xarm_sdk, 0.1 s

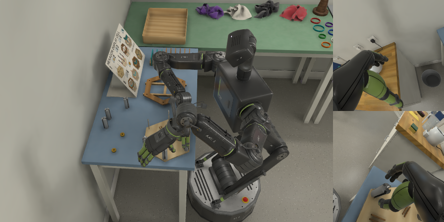R 321 73 942, -4 3 -100, 37 93 1, 52, tips 15 13 125, 24 80 125, 6 80 126, -10 40 65, -22 39 58. L 523 341 1286, -1 0 -100, -100 0 1, 96, tips 15 12 123, 21 -106 124, 4 -106 125, -13 -107 122, -28 -104 102. Base. Camera 628 951 2207, -15 -65 -75, -96 26 -3
right.set_servo_cartesian([321.1, 73.2, 941.9, 179.2, -2.9, 158.5])
right.set_gripper_position(458)
right.move_thumb(14.6, 13.4, 124.7)
right.move_index(23.6, 80.0, 125.5)
right.move_middle(5.7, 80.4, 125.7)
right.move_ring(-9.8, 40.2, 65.4)
right.move_little(-21.5, 38.9, 57.8)
left.set_servo_cartesian([523.4, 341.4, 1286.2, 179.2, 0.1, -90.0])
left.set_gripper_position(850)
left.move_thumb(15.1, 12.0, 123.1)
left.move_index(21.1, -105.7, 124.2)
left.move_middle(4.0, -106.2, 125.3)
left.move_ring(-12.5, -106.9, 121.5)
left.move_little(-28.1, -104.4, 102.2)
base.move(0.0, 0.0, 0.0)

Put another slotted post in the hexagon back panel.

right.set_servo_cartesian([337.5, 58.6, 969.8, 179.3, -2.9, 156.7])
right.set_gripper_position(459)
right.move_thumb(14.7, 13.2, 124.6)
right.move_index(24.1, 80.6, 125.4)
right.move_middle(5.7, 80.7, 125.6)
right.move_ring(-9.9, 40.3, 65.6)
right.move_little(-21.2, 39.0, 59.0)
left.set_servo_cartesian([523.1, 341.4, 1286.4, 179.3, 0.1, -90.0])
